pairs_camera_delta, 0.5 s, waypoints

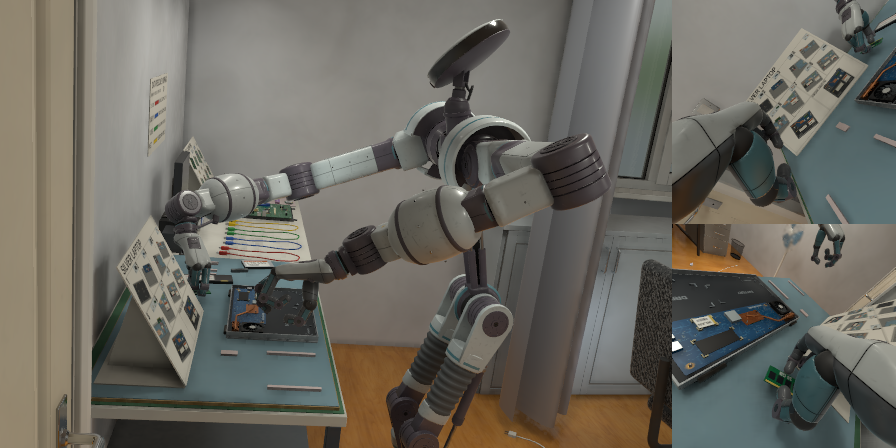R -394 196 1916, -11 96 26, 44 28 -86, 12, tips 25 35 133, 26 79 135, 9 56 79. L -132 206 1476, -43 90 0, 90 43 -8, 16, tips 24 -32 133, 26 -84 135, 9 -54 93. Base. Camera 751, 11 -96 -25

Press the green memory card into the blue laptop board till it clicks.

R: position x=+103 y=-51 z=+147 rotation rx=+0.0 ry=+0.0 rz=-0.1 grip=-12 thumb thumb_x=+1 thumb_y=+10 thumb_z=-4 index index_x=+2 index_y=-10 index_z=-4 middle middle_x=+0 middle_y=+0 middle_z=+0 | L: position x=+0 y=+0 z=+0 rotation rx=-0.1 ry=+0.0 rz=+0.0 grip=+1 thumb thumb_x=+0 thumb_y=+0 thumb_z=+0 middle middle_x=+0 middle_y=+0 middle_z=+0 | base forward=+0 left=+0 turn_left=+0.0
